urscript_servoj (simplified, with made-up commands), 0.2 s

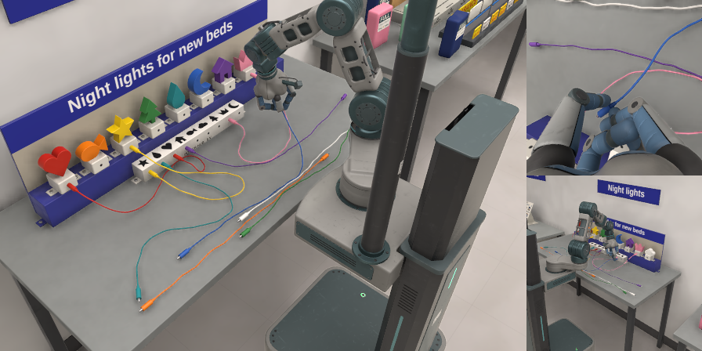R joints 58 -75 19 114 27 50 -61, 486 -149 91, -1 -31 -95, 52 81 -27, 3, tips 0 -21 157, -16 0 128, 0 1 145, 22 0 96. Torso joints 575. Base. Camera -391 924 1056, 49 -56 -67, -75 -66 0
servoj([1.0038, -1.3099, 0.3248, 1.9976, 0.4696, 0.8713, -1.0716])
rq_move(250)
set_thumb([0.000, -0.021, 0.157])
set_index([-0.016, 0.000, 0.128])
set_middle([0.000, 0.001, 0.145])
set_ring([0.022, 0.000, 0.096])
set_torso([0.575])
set_base([0.000, 0.000, 0.0000])

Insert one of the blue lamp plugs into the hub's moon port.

servoj([0.9836, -1.3084, 0.3258, 1.9706, 0.4120, 0.8331, -1.1692])
rq_move(255)
set_thumb([0.000, -0.007, 0.150])
set_index([-0.017, 0.000, 0.127])
set_middle([0.000, -0.011, 0.136])
set_ring([0.023, 0.000, 0.099])
set_base([0.000, 0.000, 0.0001])
